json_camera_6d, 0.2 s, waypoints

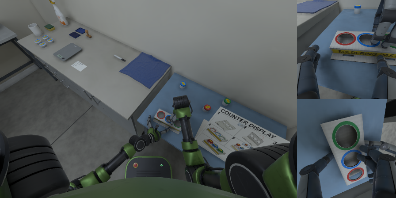R 174 139 842, -18 69 70, -59 50 -64, 57, tips 0 -38 145, 12 39 146, -12 33 145. L 71 165 843, 31 -48 82, 90 42 -10, 126, tips 0 84 141, 12 -74 147, -12 -74 147. Base. Camera 830, 0 -51 -86
{"right": {"position": [0.174, 0.139, 0.842], "rotation": [0.791, 0.524, -0.316, -0.586, 0.499, -0.638], "gripper": 0.057, "thumb": [0.000, -0.038, 0.145], "index": [0.012, 0.039, 0.146], "middle": [-0.012, 0.033, 0.145]}, "left": {"position": [0.071, 0.165, 0.843], "rotation": [0.290, -0.772, -0.566, 0.904, 0.415, -0.103], "gripper": 0.126, "thumb": [0.000, 0.084, 0.141], "index": [0.012, -0.074, 0.147], "middle": [-0.012, -0.074, 0.147]}, "base": [0.000, 0.000, 0.000]}

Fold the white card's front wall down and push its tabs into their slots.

{"right": {"position": [0.169, 0.147, 0.839], "rotation": [0.792, 0.523, -0.315, -0.578, 0.475, -0.664], "gripper": 0.039, "thumb": [0.000, -0.020, 0.143], "index": [0.012, 0.042, 0.146], "middle": [-0.012, 0.037, 0.146]}, "left": {"position": [0.069, 0.166, 0.853], "rotation": [0.330, -0.761, -0.559, 0.902, 0.428, -0.051], "gripper": 0.126, "thumb": [0.000, 0.080, 0.143], "index": [0.012, -0.074, 0.147], "middle": [-0.012, -0.074, 0.147]}, "base": [0.000, 0.000, 0.000]}
